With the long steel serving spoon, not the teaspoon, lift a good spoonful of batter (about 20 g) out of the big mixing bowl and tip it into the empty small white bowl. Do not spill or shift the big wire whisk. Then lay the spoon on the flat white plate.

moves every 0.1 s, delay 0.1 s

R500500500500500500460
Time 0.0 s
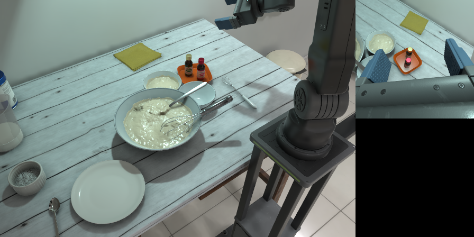C546 R530618482418539543530466589094

R500502499500499499460
R499505496499498498460
R497509491498496495500
R496515487497494492460
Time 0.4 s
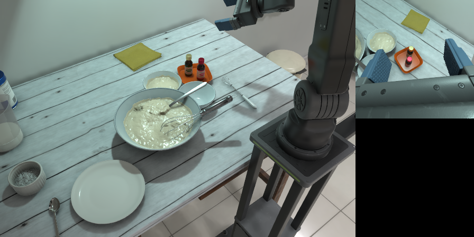C546 R529620480418542540526466590084

R494520482496491490460
R494524478495489488463
R494526476495488487500
R494527475496487486500
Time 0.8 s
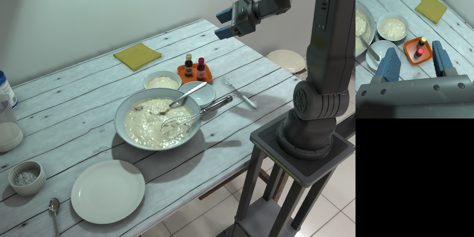C546 R527630471422557524507469595048

R493528475497486487500
R493527475498486487500
R493527476498486487500
R493528477499486488500
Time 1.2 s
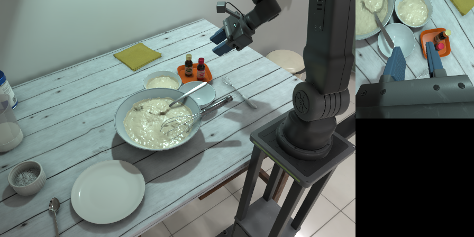C546 R524642461431572507482474595038

R492529478500485488500
R491529479500485488500
R490527483501487489500
R490525486502488491500
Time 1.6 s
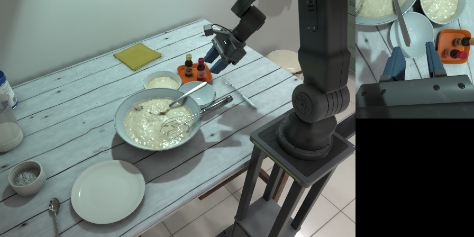C546 R521652453443582495461478589038

R492520490502491493500
R495513494501494496500
R497507498501497498500
hold
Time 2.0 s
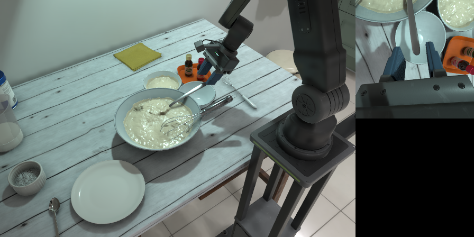C546 R517660449451587491448480583038

hold
R500500500
R498503499
R496507499
R492514498
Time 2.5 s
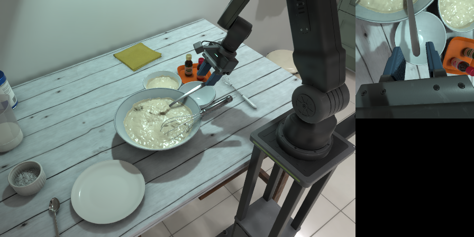C546 R517661449452587491448480583038

R488519498
R486523497
R485523497
R488520497
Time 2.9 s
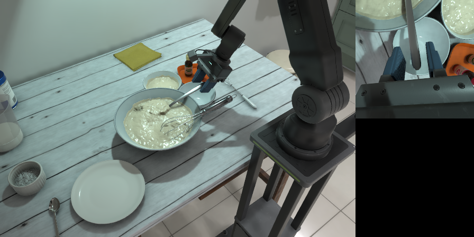C546 R512669448452587491448480583038

R491515498500499500500
R494509498
R497505499
hold
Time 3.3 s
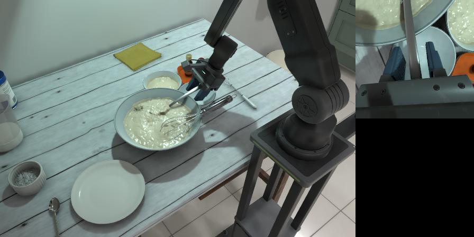C546 R508675447452587490448480583038

hold
hold
R499500500500500500462
hold
R500500500
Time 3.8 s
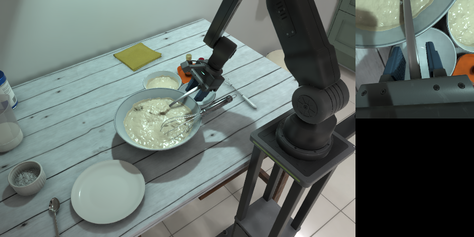C546 R508675447452587490448480583036

hold
hold
hold
hold
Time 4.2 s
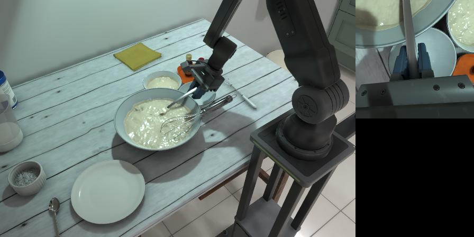C546 R508675447452587490448480583014

hold
R500500500499501500500
R501499501497501500500
R503498502494501500500
R504498502490502501500
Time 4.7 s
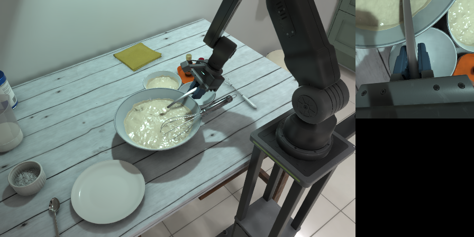C546 R508675447452587489448482584014

R505497502486503501500
R506495502484504501500
R507491502485504502500
R506488501488503503500
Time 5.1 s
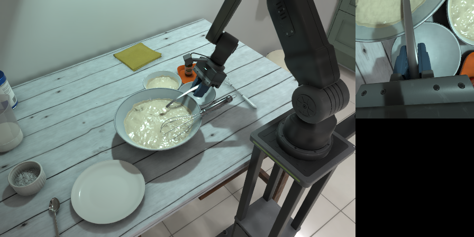C546 R511673448450582474452499588014

R506485502491501504500
R505482503494500505500
R505480502496500505500
R504481502498500504500
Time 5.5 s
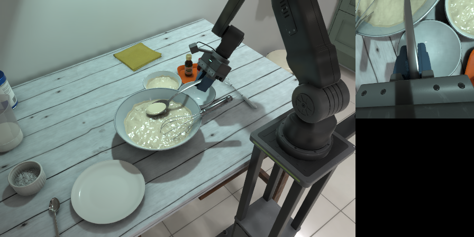C546 R513667449445576465454507588014

R504486502498500503500
R502490501499500503500
R501494501
hold
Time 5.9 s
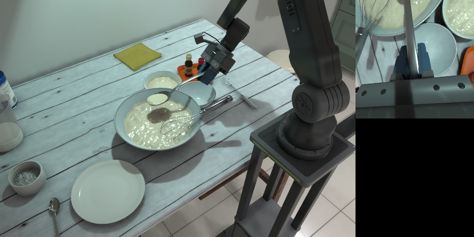C546 R514661450442573464453507588014

R500500500499500500500
hold
hold
hold
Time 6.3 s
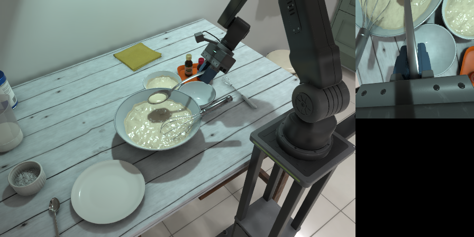C546 R514661450442572463454507588014

hold
hold
hold
hold
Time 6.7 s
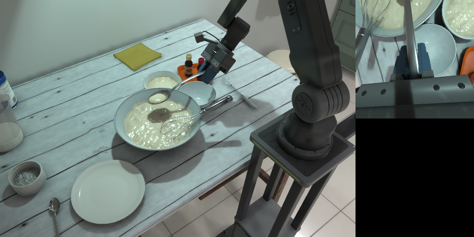C546 R514661450442572463454507588014

hold
hold
hold
R505498502500501501500
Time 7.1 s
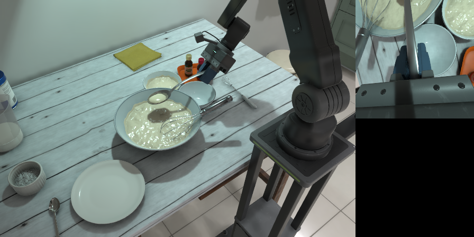C546 R514661450442572463454507588014

R511496505
R520493510499502500500
R528490514499503499500
R535487518499504499500
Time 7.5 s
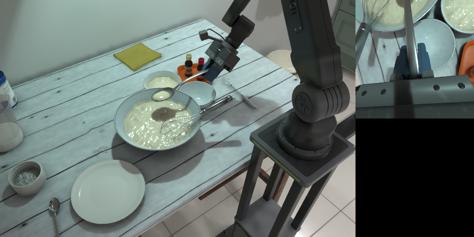C546 R521659453441572464456508589014

R540484520499504499500
R542483521500505497500
R540482519500505494500
R533483516501504490500
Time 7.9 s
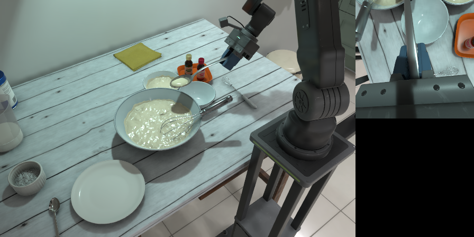C546 R537652461441574468462510592014

R525484513501503486500
R515486510502503484500
R507487506502502482500
R499488503503501481500
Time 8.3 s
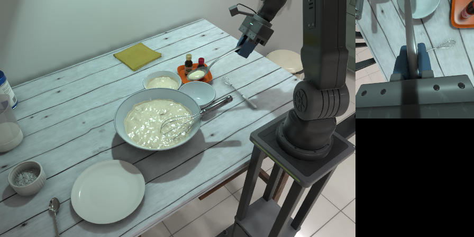C546 R547646466457586472469515594014

R494489501503501481500
R490490499503501482500
R487490498503501482500
R484489497503501482500
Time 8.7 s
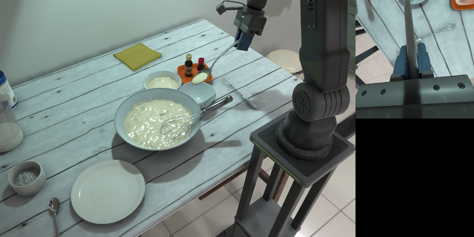C546 R544641466482596476475519595014

R482489496502501482500
R480489496502501482500
R478489495503501482500
R477490494504501482500
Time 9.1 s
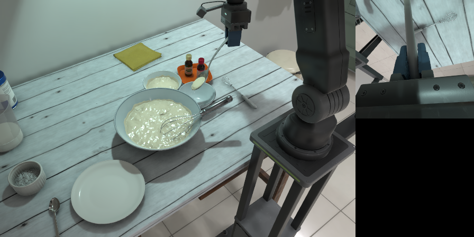C546 R536637465509598480482521596014

R477491494504501482500
R479492494503501484500
R481492495503501487500
R487495497503501490500
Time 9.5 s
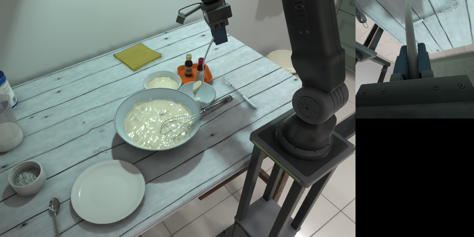C546 R527633462533593485488520597014

R492497498502501494500
R496499499501500497500
hold
R500500500
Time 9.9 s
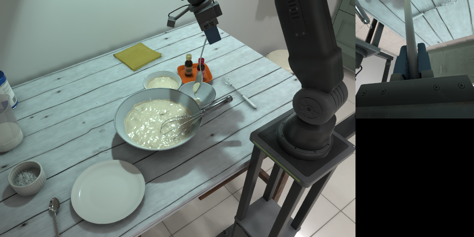C546 R524632462541591488490518598014

hold
hold
hold
hold
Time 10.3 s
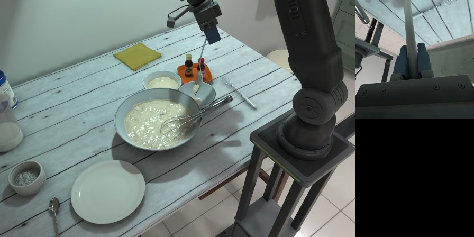C546 R524632462541591488490518598014

hold
hold
hold
hold
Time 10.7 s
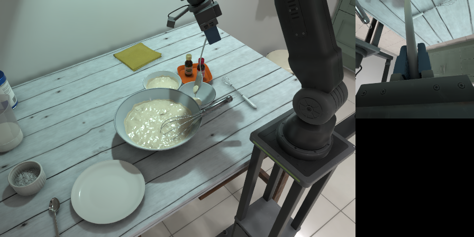C546 R524632462541591488490518598014

hold
hold
hold
hold
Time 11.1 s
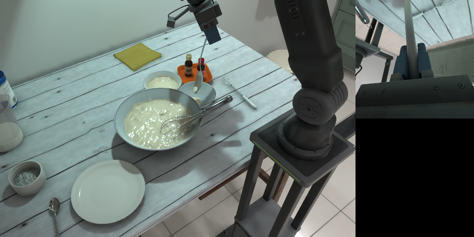C546 R524632462541591488490518598014

hold
hold
hold
hold
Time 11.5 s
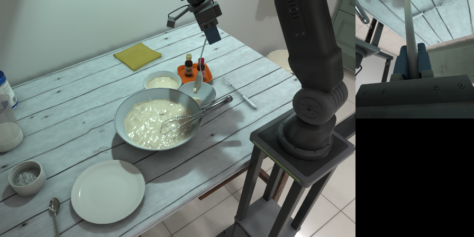C546 R524632462541591488490518598014

hold
hold
hold
hold
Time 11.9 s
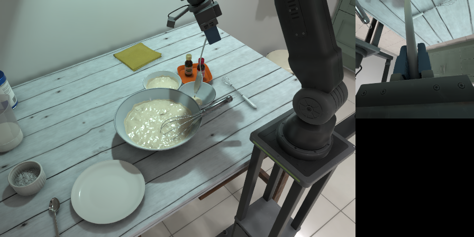C546 R524632462541591488490518598014

hold
hold
hold
hold
